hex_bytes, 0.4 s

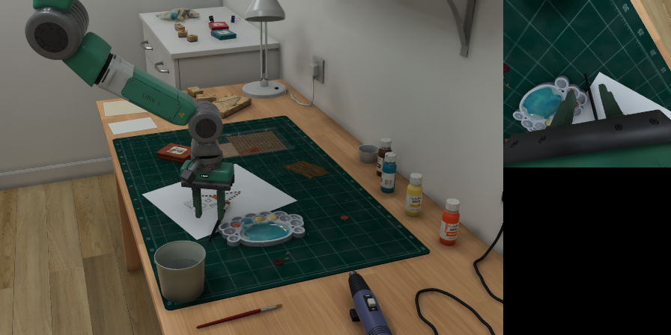R -107 702 1201, 0 100 0, -98 0 20, 41. Camera 775, -1 44 90, 100 2 0

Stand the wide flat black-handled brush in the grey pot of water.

806809A30800800800D41
